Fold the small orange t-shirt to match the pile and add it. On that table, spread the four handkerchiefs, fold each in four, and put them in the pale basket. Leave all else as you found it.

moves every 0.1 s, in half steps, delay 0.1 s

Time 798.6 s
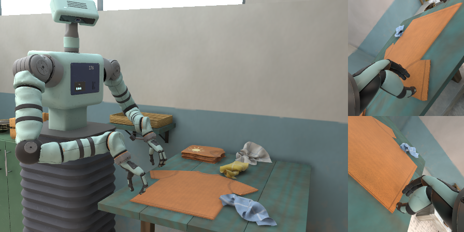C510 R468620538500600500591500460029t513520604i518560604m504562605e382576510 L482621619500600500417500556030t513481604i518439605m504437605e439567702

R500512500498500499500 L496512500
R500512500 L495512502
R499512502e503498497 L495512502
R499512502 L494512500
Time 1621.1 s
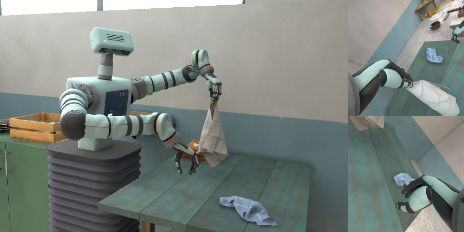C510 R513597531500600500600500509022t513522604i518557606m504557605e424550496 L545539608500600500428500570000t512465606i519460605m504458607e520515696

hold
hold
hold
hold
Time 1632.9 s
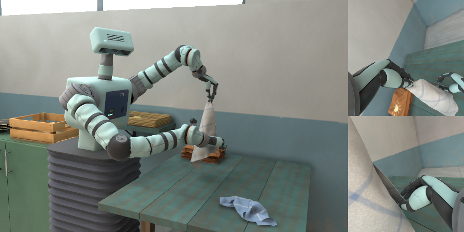C510 R550588593522548585597500475011t513527604i518551605m504551605e454574525 L541539602500600500409500460000t513464606i520459605m504459607e511489667

Rt500504500i500494500m500494500
Rt500504500i500494500m500494500
Rt500505500i500494500m500494500
Rt500505500i500494499m500494500
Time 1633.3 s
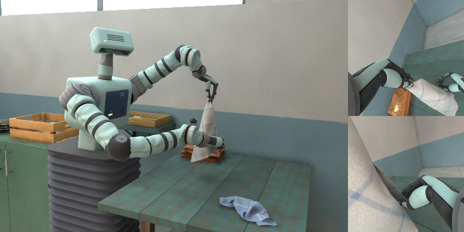C510 R550588593522548585597500475000t513532605i518545606m504544606e454574525 L541539602500600500409500460000t513464606i520459605m504459607e511489667

Rt500506500i500494498m500495499
Rt500505498m500497498
Rt500510497i499493497m500495497
Rt501513496i498491497m501493497
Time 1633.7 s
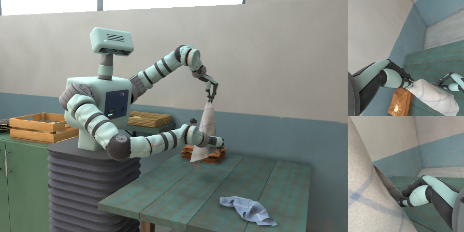C510 R550588593522548585597500475000t513531606i519541605m503543607e454574525 L541539602500600500409500460000t513464606i520459605m504459607e511489667

hold
hold
hold
hold
hold
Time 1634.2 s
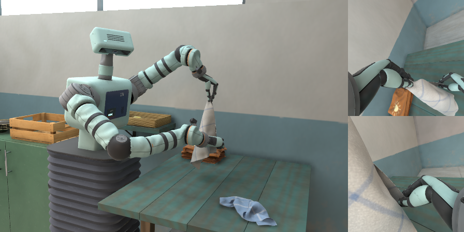C510 R550588593522548585597500475000t513531606i518541605m504542607e454574525 L541539602500600500409500460000t513464606i520459605m504459607e511489667

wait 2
R496496499
R491490490
R486482480
R484480475
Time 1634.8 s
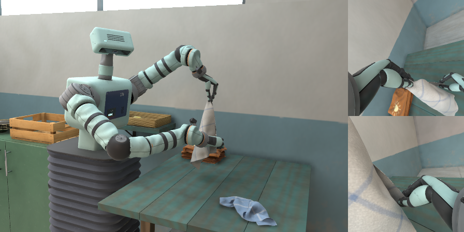C510 R549587592522548585597500475000t513531606i518541605m504542607e452574522 L541539602500600500409500460000t513464606i520459605m504459607e511489667

R485480473
R486480475
R487482478
R490488487
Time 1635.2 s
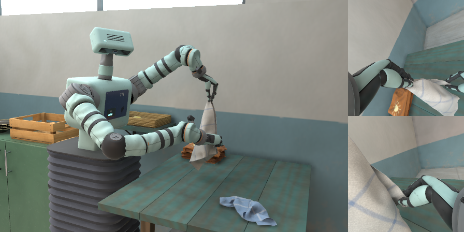C510 R546584585522548585597500475000t513531606i518541605m504542607e449571518 L541539602500600500409500460000t513464606i520459605m504459607e511489667

hold
hold
hold
hold
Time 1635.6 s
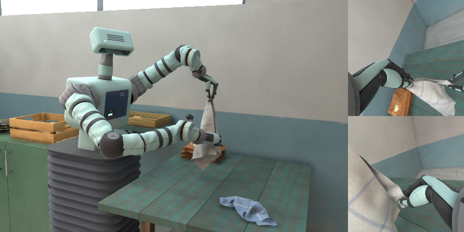C510 R546583584522548585597500475000t513531606i518541605m504542607e449571517 L541539602500600500409500460000t513464606i520459605m504459607e511489667

hold
hold
hold
hold
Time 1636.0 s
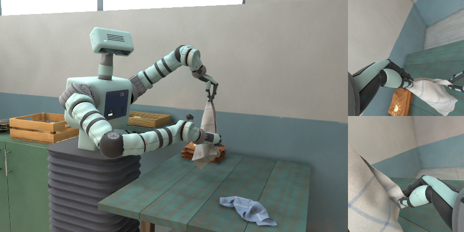C510 R546583584522548585597500475000t513531606i518541605m504542607e449571517 L541539602500600500409500460000t513464606i520459605m504459607e511489667

hold
hold
hold
hold
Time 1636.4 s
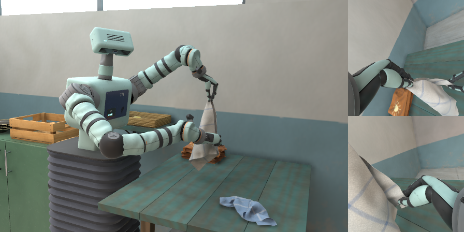C510 R546583584522548585597500475000t513531606i518541605m504542607e449571517 L541539602500600500409500460000t513464606i520459605m504459607e511489667

hold
hold
hold
hold
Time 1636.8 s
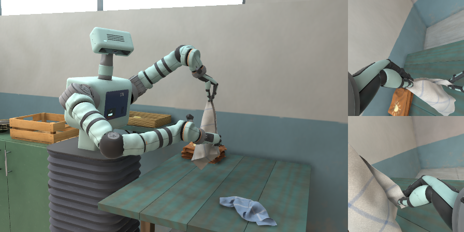C510 R546583584522548585597500475000t513531606i518541605m504542607e449571517 L541539602500600500409500460000t513464606i520459605m504459607e511489667

hold
hold
R494494498494500500500 L498498506500506500500
R491490495489502502500 L498500510500514500500
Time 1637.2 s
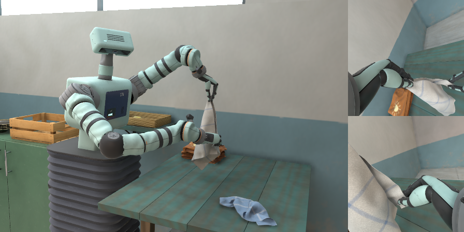C510 R546583584522549585597500475000t513531606i518541605m504542607e449570517 L541539602500600500408500460000t513464606i520459605m504459607e511489668

R485486494482502502500 L499502514500520500500
R481484493478500502500 L497504518500526500500e519528533
R480484492475500503500 L497504518500528500500e520532538
R480484492475500503500 L497504518500528500500
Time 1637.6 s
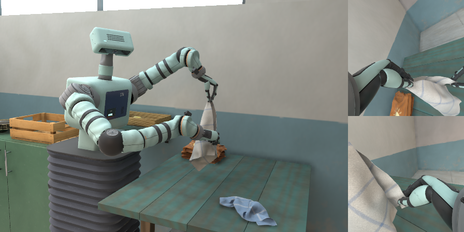C510 R542581582521561576597498475000t513531606i518541605m504542607e449566513 L541540605500600500403500477000t513464606i520459605m504459607e514494675

R480482492475500503500 L497504518500528500500
R479480494477500504500 L495506519500528500500
R476482495477500504500 L493506519500528500500
R475482497475500503500 L493508517500526500500
